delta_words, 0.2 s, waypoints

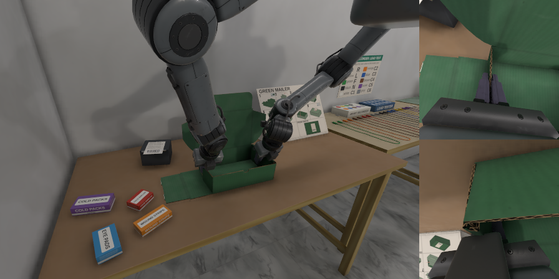R 205 425 733, -11 84 53, -94 8 -33, 16. L -26 417 659, -16 83 54, 96 0 28, 8. Base. Camera 461, -1 41 91, 100 1 0

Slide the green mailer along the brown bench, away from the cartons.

R right 4 down 12 away 2 tipaway 3 close 4 L right 4 down 1 cw 1 close 2 B500500500
